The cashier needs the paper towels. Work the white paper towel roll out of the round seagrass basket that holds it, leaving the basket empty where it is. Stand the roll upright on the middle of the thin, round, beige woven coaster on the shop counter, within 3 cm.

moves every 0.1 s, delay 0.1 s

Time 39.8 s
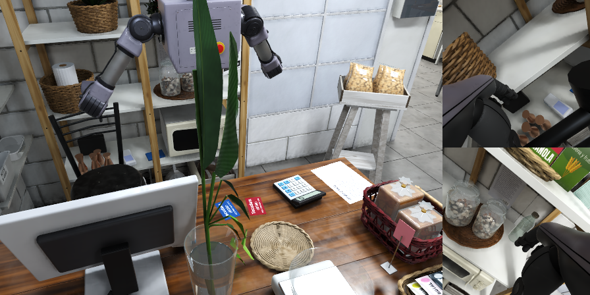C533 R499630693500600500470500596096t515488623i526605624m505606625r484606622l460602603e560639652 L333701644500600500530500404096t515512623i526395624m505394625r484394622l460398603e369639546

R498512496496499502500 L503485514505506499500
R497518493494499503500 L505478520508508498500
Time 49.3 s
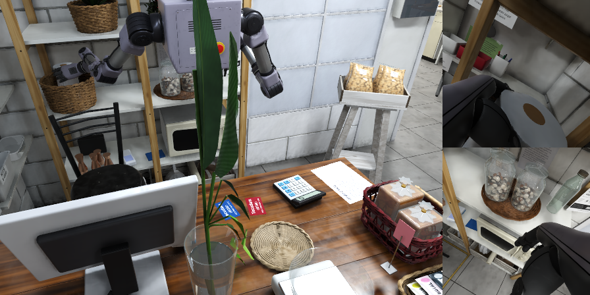C533 R492659669490594468470528591096t515488623i526605624m505606625r484606622l460602603e557653622 L275657696438539568574501567096t515515622i525404625m505404625r485407622l463409609e364630610

hold
Lt500493502
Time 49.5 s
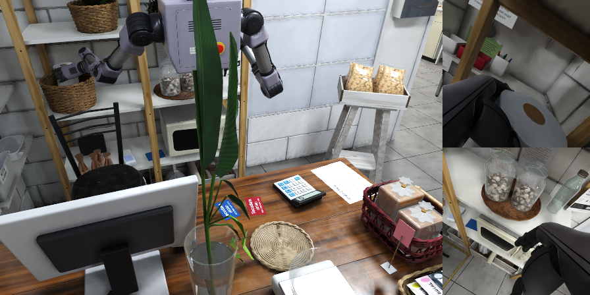C533 R492659669490594468470528591096t515488623i526605624m505606625r484606622l460602603e557653622 L275657696438539568574500567095t515514622i525404625m505404625r485407621l463410609e364630610

hold
L501499499502500501500t500489503i499509500m500506500r501506500l501503501
L502497497504500502500r501507500l501504501
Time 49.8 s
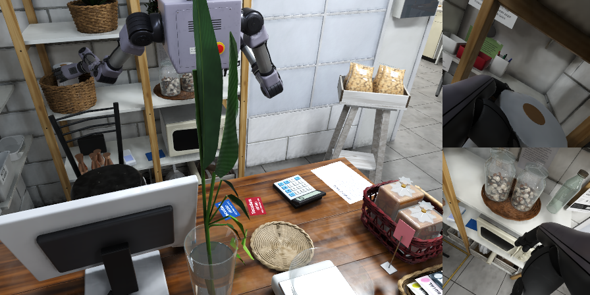C533 R492659669490594468470528591096t515488623i526605624m505606625r484606622l460602603e557653622 L275657696438539568574501567095t515514622i525404625m505404625r485407621l463410609e364630610

L504494494507499503500t500489503
L505490491509498504500t501488503i499507500m500505500r501506500l501503500
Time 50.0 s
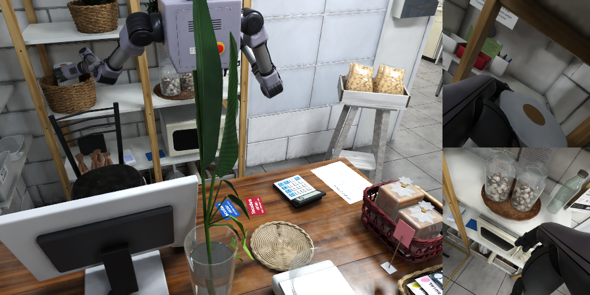C533 R492659669490594468470528591096t515488623i526605624m505606625r484606622l460602603e557653622 L275657695438537569574500567090t514512623i525408625m505407625r485409621l463412609e364631609

L506487488511498506500r501506500
L508485486513498507500l500502500
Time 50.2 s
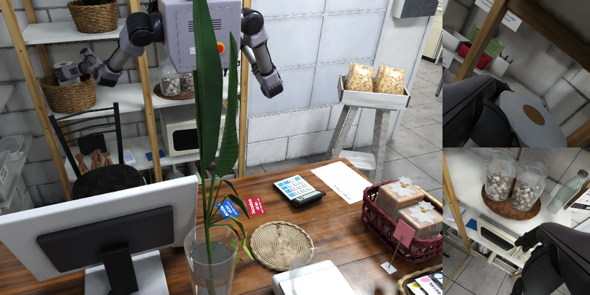C533 R492659669490594467470528591096t515488623i526605624m505606625r484606622l460602603e558653622 L276655693436531570573498568088t514511623i525409625m505408625r485411621l464414610e365633606

L509486486513498507500m500504500l500502500
L508486486513498507500t501489503
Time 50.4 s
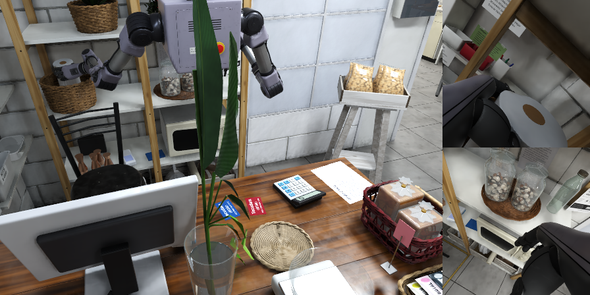C533 R492659669490594467470528591096t515488623i526605624m505606625r484606622l460602603e558653623 L278652691434521572572495569086t515510623i524410625m505409625r486412621l464415609e365635602

L508486485513497507500i500505501r500505500
L509487483514497507500
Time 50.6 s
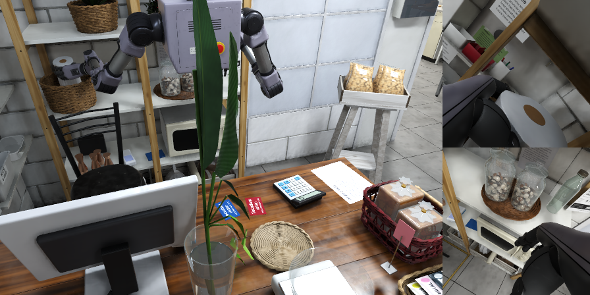C533 R492659669490594467470528591096t515488623i526605624m505606625r484606622l460602603e558653623 L280648688432512572572492569085t515510624i524411625m505410625r486412621l464416609e366638598

L510487483514498507500
L510487482514498507500
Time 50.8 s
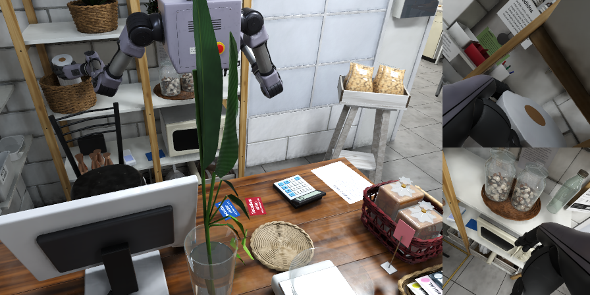C533 R492659669490594467470528591096t515488623i526605624m505606625r484606622l460602603e558653623 L281645684430501571571489570084t515509624i524411625m505410625r486413622l464416609e367639595

L510487482514498507500
L511488481514498507500
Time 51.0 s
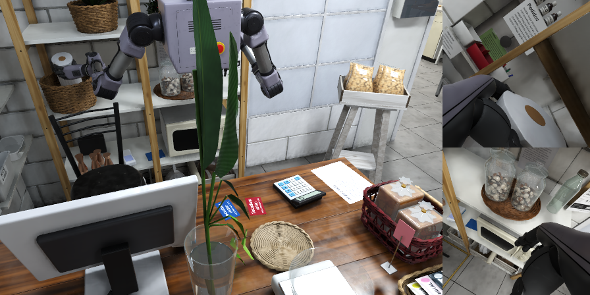C533 R492659669490594467470528591096t515488623i526605624m505606625r484606622l460602603e558653623 L283642680429491570571485569083t515509624i524411626m505410625r486413622l464416609e367641591

L512487479515498507500
L512487477515498507500
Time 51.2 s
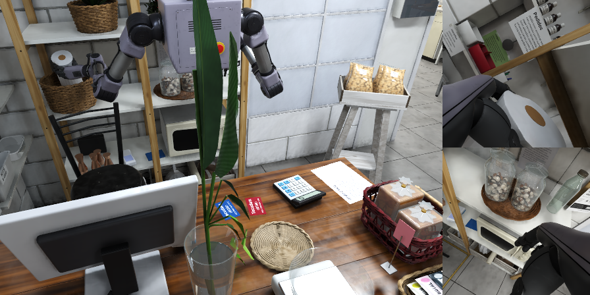C533 R492659669490594467470528591096t515488623i526605624m505606625r484606622l460602603e558653623 L286639676429481568570482569083t515509624i524411626m505410625r486413622l464416609e368643588

L513487475515498508500r500501500
L515487472515498508500
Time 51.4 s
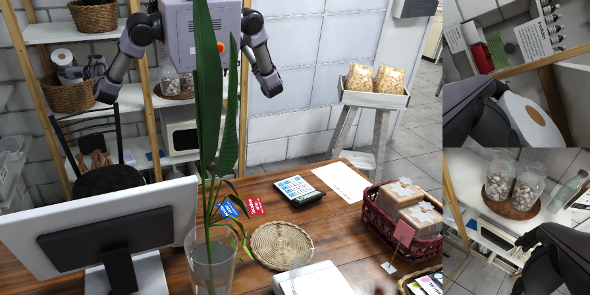C533 R492659669490594467470528591096t515488623i526605624m505606625r484606622l460602603e558653622 L288636671429471564570478568083t515509624i524411626m505410625r486413622l464416609e369644584

L518487468515498508500
L520485463515498507500r500501500
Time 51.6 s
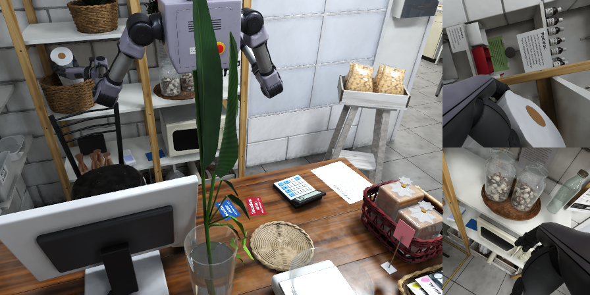C533 R492659669490594467470528591096t515488623i526605624m505606625r484606622l460602603e558653623 L291633665430461560571475566083t515508624i524411626m505410625r486412622l464416609e370645579

L523482461512497507500
L525476460508496506500
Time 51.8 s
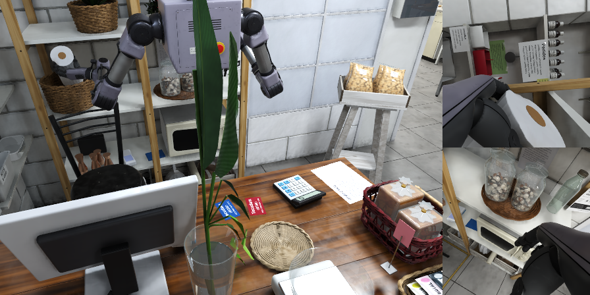C533 R492659669490594467470528591096t515488623i526605624m505606625r484606622l460602603e558653623 L296630658432452555571471564083t515508624i524411626m505410625r485411622l464415609e370645573

L527472463503495504500r500501500
L527470470497492501500
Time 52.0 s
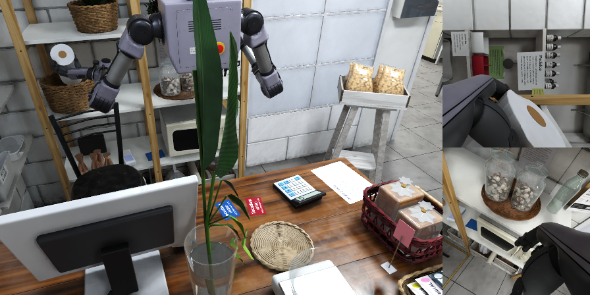C533 R492659669490594467470528591096t515488623i526605624m505606625r484606622l460602603e558653623 L301625649432446550571470564083t514508624i524411626m505410625r485411622l464415609e369644565

L526472478491489498500
L523479485488489495500
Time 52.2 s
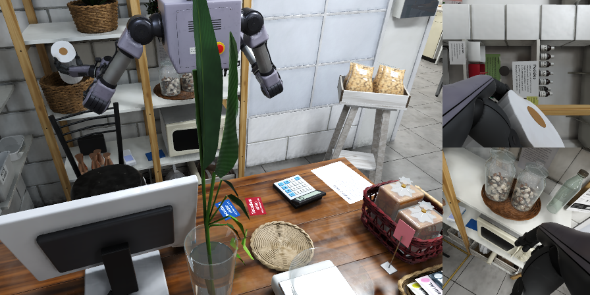C533 R492659669490594467470528591096t515488623i526605624m505606625r484606622l460602603e558653623 L307619642430446547568472568083t514508624i524411626m505410625r485410622l464415609e367641559

L520487490486490494500
L518491493484490493500
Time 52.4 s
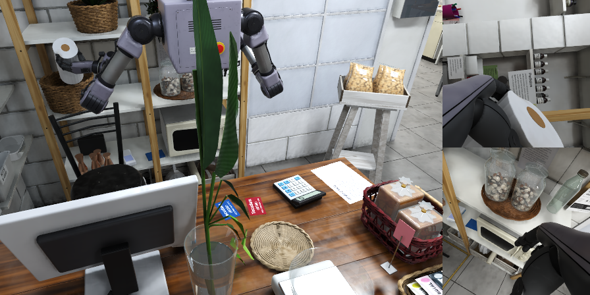C533 R492659669490594467470528591096t515488623i526605624m505606625r484606622l460602603e558653622 L311615639425453546562476575083t514508624i524411626m505410625r485410622l464415609e366640557

L517493495484490493500
L516494495484490493500
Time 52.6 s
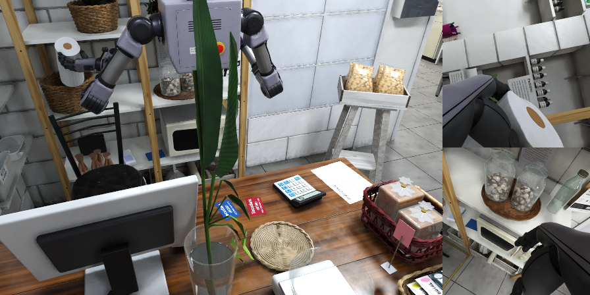C533 R492659669490594467470528591096t515488623i526605624m505606625r484606622l460602603e557653622 L315614637420462546555482581083t514508624i524411626m505410625r485410622l464415609e367641557

L514495495485491492500r500501500
L513495495485492492500
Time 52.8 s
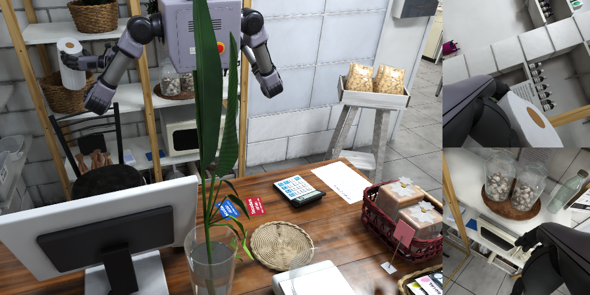C533 R492659669491594468470528591096t515488623i526605624m505606625r484606622l460602603e557653622 L319613635415472544548489587083t514508624i524411626m505410625r485410622l464415609e369643559

L513495496485492492500
L512497496486493493500
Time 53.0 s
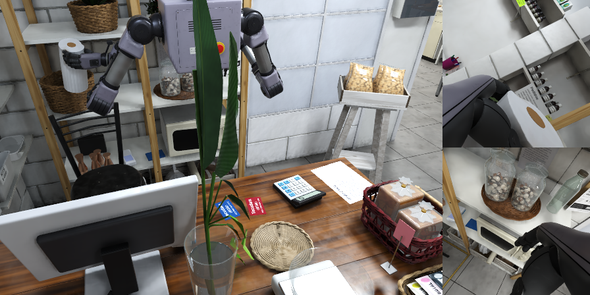C533 R492659669491594468470528591096t515488623i526605624m505606625r484606622l460602603e557653622 L321612634411482541543496590083t515508624i524411626m505410625r485410621l464415609e371645560

L510497497489494494500
L506497497492496496500
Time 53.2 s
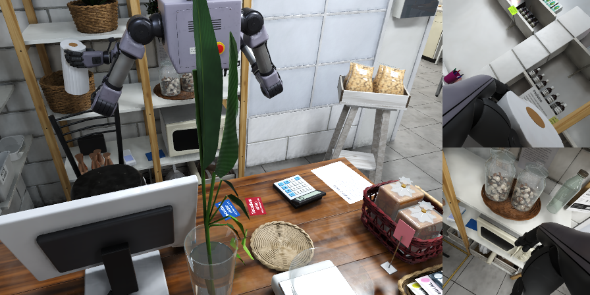C533 R492659669491594468470528591096t515488623i526605624m505606625r484606622l460602603e557653622 L324612633408491538538504592083t515508624i524411626m505410625r485410621l464415609e374647563

L503498498495498497500
hold
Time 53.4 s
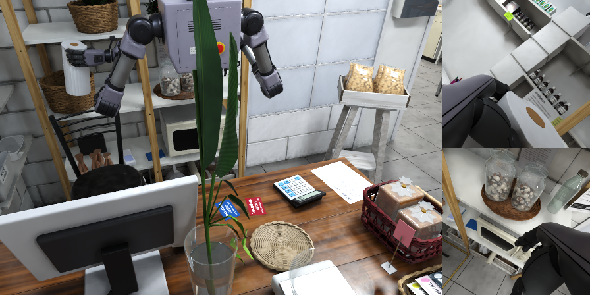C533 R492659669491594468470528591096t515488623i526605624m505606625r484606622l460602603e557653622 L325612632407497536535508593083t515508624i524411626m505410625r485410621l464415609e376649564

hold
hold
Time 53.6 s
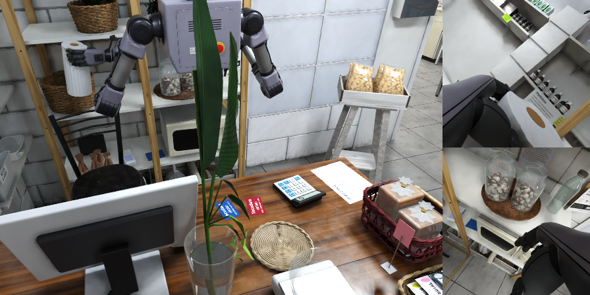C533 R492659669490594468470528591096t515488623i526605624m505606625r484606622l460602603e557653622 L325612632406499535535510593083t515508624i524411626m505410625r485410621l464415609e376648564

hold
B498498504
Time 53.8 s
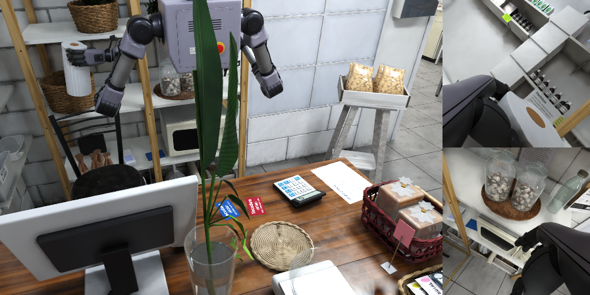C533 R492659669490594468470528591096t515488623i526605624m505606625r484606622l460602603e557653622 L325612632406499535535510593083t515508624i524411626m505410625r485410621l464415609e376648564

B495495511
B491492519
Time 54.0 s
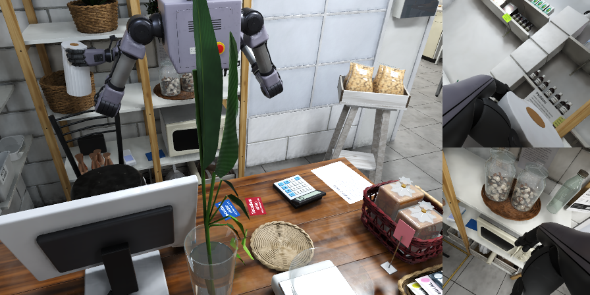C533 R492659669491594468469528591096t515488623i526605624m505606625r484606622l460602603e558653623 L325611632406498535535510593083t515508624i524411626m505410625r485410621l464415609e376648564

B488489525
B484486532
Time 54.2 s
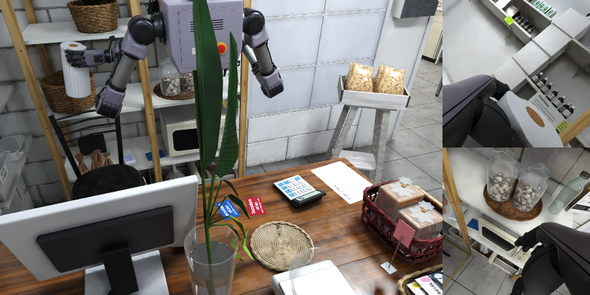C533 R492659668491594467467528590096t515488623i526605624m505606625r484606622l460602603e558653624 L326612627405499532532510594083t515508624i524411626m505410625r485410621l464415609e379648560

B481482539
B478479545
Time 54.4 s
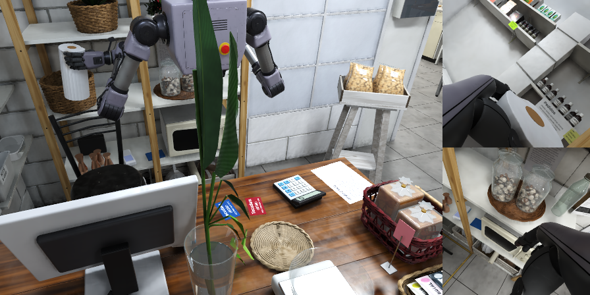C533 R491659667493594467463528589096t515488623i526605624m505606625r484606622l460602603e560653625 L328611618404498528528510595083t515508624i524411626m505410625r485410621l464415609e383648554

B476477551
R500500500 B474474556
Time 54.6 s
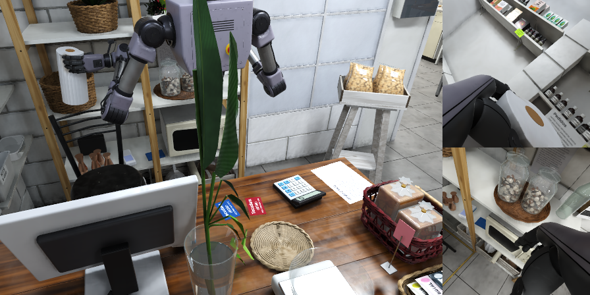C533 R491659665495594466457528586096t515488623i526605624m505606625r484606622l460602603e562653627 L331612605403499522522510597083t515508624i524411626m505410625r485410621l464415609e390648545

L500499500500499500500 B471471563
L501500500 B469469567
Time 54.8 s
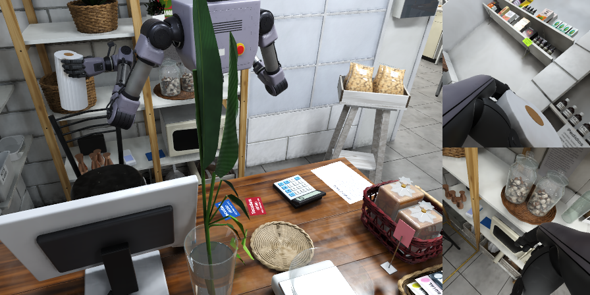C533 R491659662498594466451528582096t515488623i526605624m505606625r484606622l460602603e565653630 L336611590401498514514510599082t515508624i524411626m505410625r485410621l464415609e400648534

B467466573
B466465575
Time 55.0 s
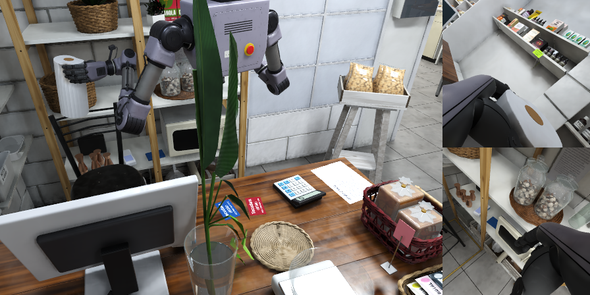C533 R491659659501594466443528577096t515488623i526605624m505606625r484606622l460602603e567653634 L344611572400499504504510599082t515508624i524411626m505410625r485410621l464415609e413649524

B463462581
B462461582
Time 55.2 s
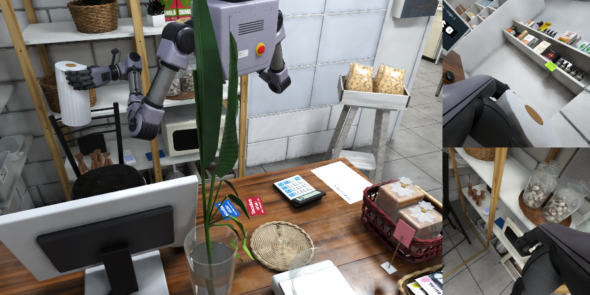C533 R491659655505594467435528570096t515488623i526605624m505606625r484606622l460602603e570653639 L354611553400499493493510599082t515508624i524411626m505410625r485410621l464415609e428649512

B461459586
B461459587
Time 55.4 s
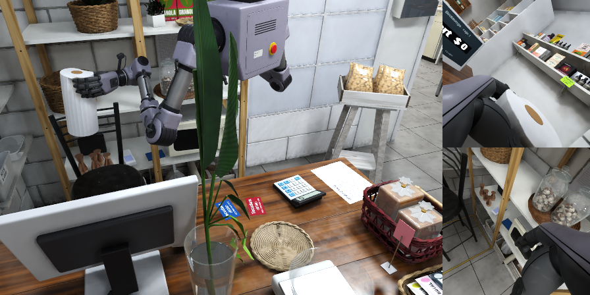C533 R492659651509594467427528562096t515488623i526605624m505606625r484606622l460602603e572653645 L368611534402499482482510598082t515508624i524411626m505410625r485410621l464415609e447649502

B460459588
B460459588
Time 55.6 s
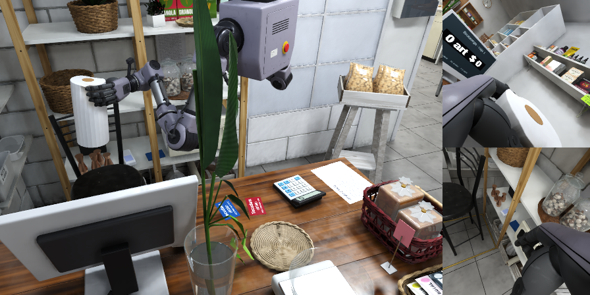C533 R494659647513594469420529553096t515488623i526605624m505606625r484606622l460602603e574653651 L386612515405499469469510595082t515508624i524411626m505410625r485410621l464415609e467649494

B459457590
B460458588
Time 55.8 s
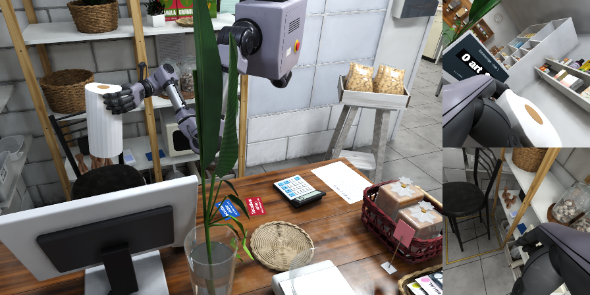C533 R495659643517594471414528542096t515488623i526605624m505606625r484606622l460602603e574653657 L405611498409499457458510590082t515508624i524411626m505410625r485410621l464415609e489648487

B461459586
B461459587
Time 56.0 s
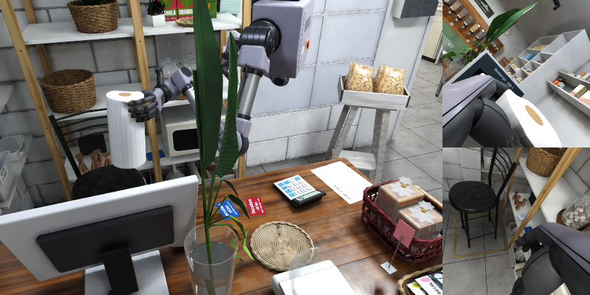C533 R498659640520594473409529531096t515488623i526605624m505606625r484606622l460602603e575653664 L427612485415499447447510584082t515508624i524411626m505410625r485410621l464415609e511648485

B462461583
B463463580
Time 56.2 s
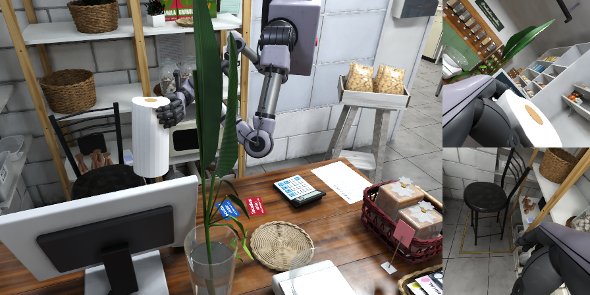C533 R501659637524594476406529519096t515488623i526605624m505606625r484606622l460602603e574653670 L450612474423499436436510577082t515508624i524411626m505410625r485410621l464415609e534648484

B465465576
B467466574
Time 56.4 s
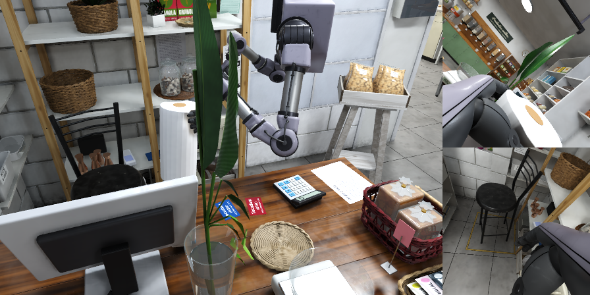C533 R504659634526594479404529508096t515488623i526605624m505606625r484606622l460602603e572653676 L472612467431499428428510569082t515508624i524411626m505410625r485410621l464415609e554649487

B469468569
B470470564
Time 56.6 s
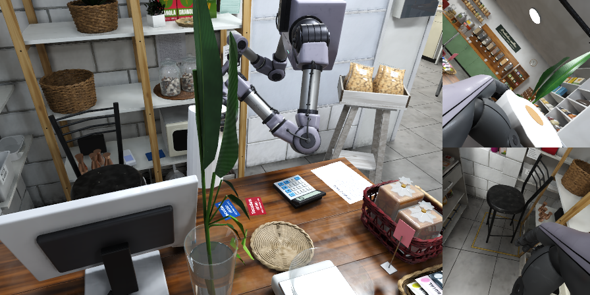C533 R507659632529594482404529497096t515488623i526605624m505606625r484606622l460602603e570653681 L494612462439499421421510560082t515508624i524411626m505410625r485410621l464415609e573649491

B472472559
B475476553
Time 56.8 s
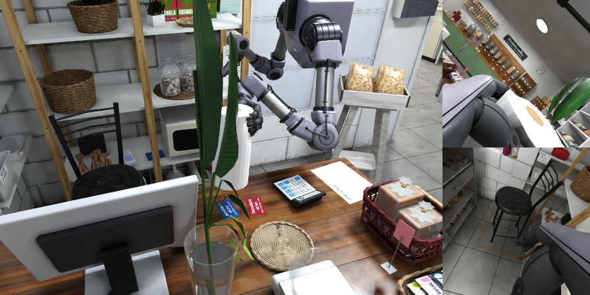C533 R509659631530594484405528488096t515488623i526605624m505606625r484606622l460602603e568653685 L512611460447499415416510553082t515508624i524411626m505410625r485410621l464415609e588649496

B478479548
B481482541
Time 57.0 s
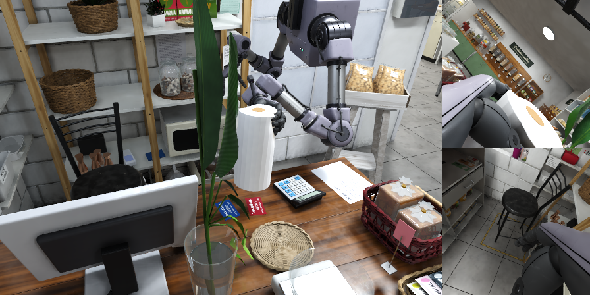C533 R512659630531594487406529481096t515488623i526605624m505606625r484606622l460602603e566653689 L528612460454499411412510546082t515508624i524411626m505410625r485410621l464415609e601649502

B484484534
B487488527
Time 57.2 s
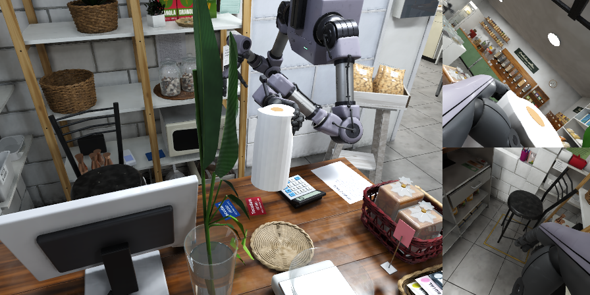C533 R514659629532594489407528475096t515488623i526605624m505606625r484606622l460602603e564653691 L541612460460499408409510540082t515508624i524411626m505410625r485410621l464415609e611649507

B490491520
B493494513
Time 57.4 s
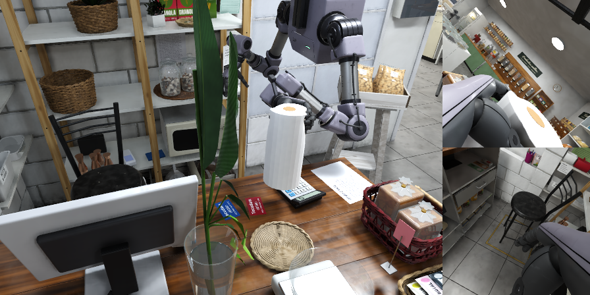C533 R515659629532594490409528471096t515488623i526605624m505606625r484606622l460602603e563653693 L549612462464499407407510536082t515508624i524411626m505410625r485410621l464415609e617649511

B497497507
hold
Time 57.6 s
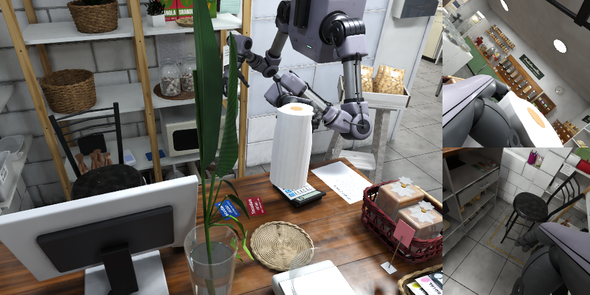C533 R516659628533594491409528469096t515488623i526605624m505606625r484606622l460602603e562653694 L553612462466499406406510534082t515508624i524411626m505410625r485410621l464415609e621649513

hold
hold
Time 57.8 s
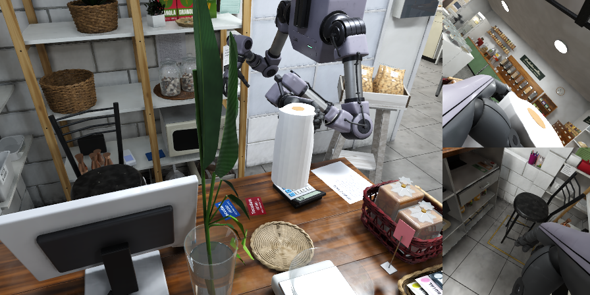C533 R516659628533594491409528469096t515488623i526605624m505606625r484606622l460602603e562653694 L554612462466499406406510534082t515508624i524411626m505410625r485410621l464415609e621649514

hold
hold
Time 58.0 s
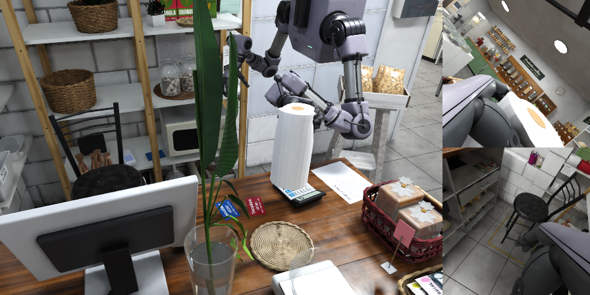C533 R516659628533594491409528469096t515488623i526605624m505606625r484606622l460602603e562653694 L554611462466499406406510534082t515508624i524411626m505410625r485410621l464415609e621649513

hold
hold
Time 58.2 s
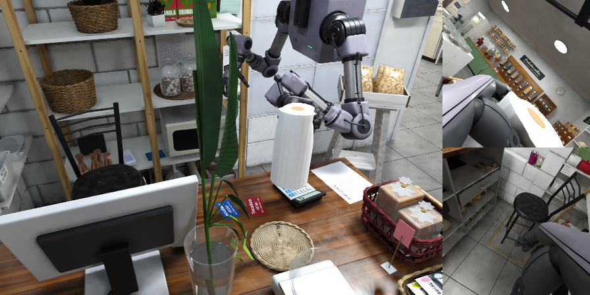C533 R516659628533594491409528469096t515488623i526605624m505606625r484606622l460602603e562653694 L554612462466499406406510534082t515508624i524411626m505410625r485410621l464415609e621649514

hold
hold
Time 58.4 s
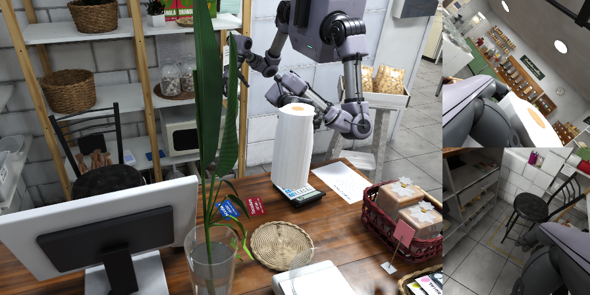C533 R516659628533594491409528469096t515488623i526605624m505606625r484606622l460602603e562653694 L554612462466499406406510534082t515508624i524411626m505410625r485410621l464415609e621649514

hold
hold
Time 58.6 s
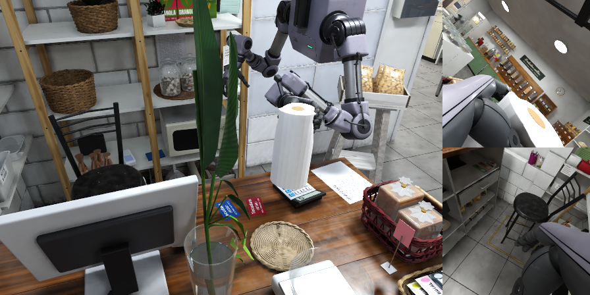C533 R516659628533594491409528469096t515488623i526605624m505606625r484606622l460602603e562653694 L554612462466499406406510534082t515508624i524411626m505410625r485410621l464415609e621649514

hold
hold
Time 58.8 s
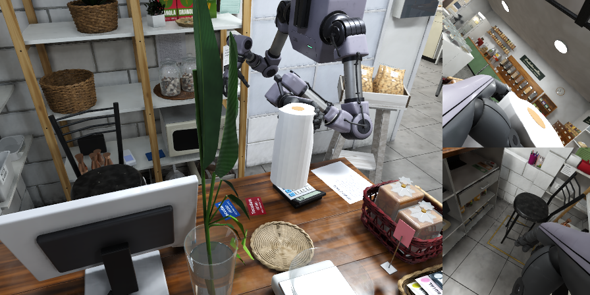C533 R516659628533594491409528469096t515488623i526605624m505606625r484606622l460602603e562653694 L554612462466499406406510534082t515508624i524411626m505410625r485410621l464415609e621649514

hold
hold
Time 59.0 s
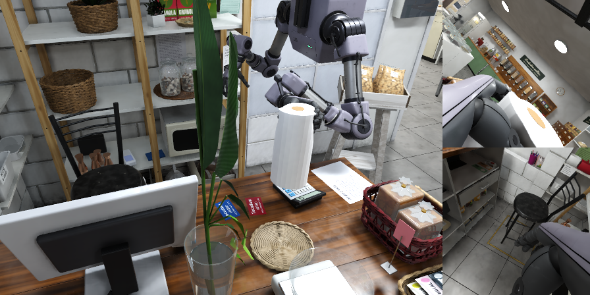C533 R516659628533594491409528469096t515488623i526605624m505606625r484606622l460602603e562653694 L554612462466499406406510534082t515508624i524411626m505410625r485410621l464415609e621649514

hold
hold
